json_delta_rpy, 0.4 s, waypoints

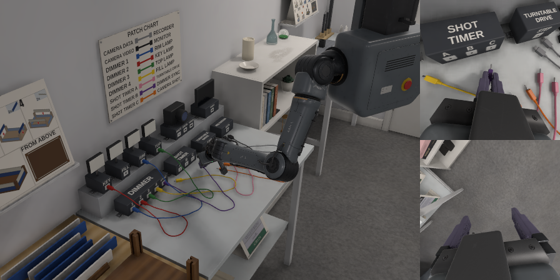R 448 -489 176, 0 0 -100, 0 -100 0, 94. L 444 463 36, 64 3 -77, 4 -100 0, 10. Base. Camera -1008 1194 1126, 76 -40 -51, -47 -88 0

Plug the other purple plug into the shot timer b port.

{"right": {"position": {"x": 0.1, "y": -0.1, "z": 0.1}}, "left": {"position": {"x": 3.0, "y": 11.0, "z": 4.7}, "rotation": {"roll": 0.3, "pitch": -0.2, "yaw": 15.3}, "grip": 0.00}}
